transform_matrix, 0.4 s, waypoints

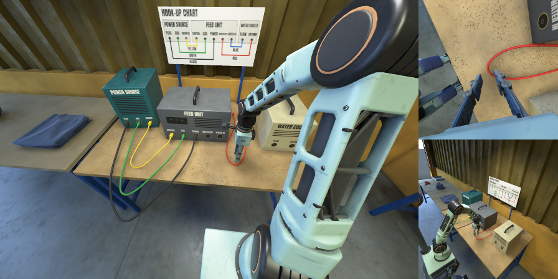R 446 43 94, -1 2 -100, 100 -2 -1, 35. Base. Camera 0 143 662, 69 7 -72, 10 -100 0
matrix: 0.019 1.000 -0.006 0.446 1.000 -0.019 0.015 0.043 0.015 -0.007 -1.000 0.094; gripper: 0.035
base: 0.000 0.000 0.000

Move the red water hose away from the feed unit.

matrix: -0.038 0.999 -0.006 0.438 0.999 0.038 0.005 0.042 0.005 -0.006 -1.000 0.022
